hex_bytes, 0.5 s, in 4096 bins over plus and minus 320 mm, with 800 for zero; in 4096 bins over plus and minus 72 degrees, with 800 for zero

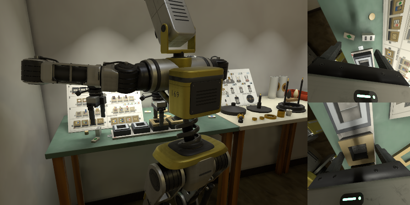R 19 376 1010, 0 100 -1, -27 1 96, 93. L -284 326 926, 0 100 0, 19 0 98, 100. Base. Camera 429, 0 26 97, 100 2 0

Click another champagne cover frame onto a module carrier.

7C689B75F7FF8017E427680080080080080080017C800800800
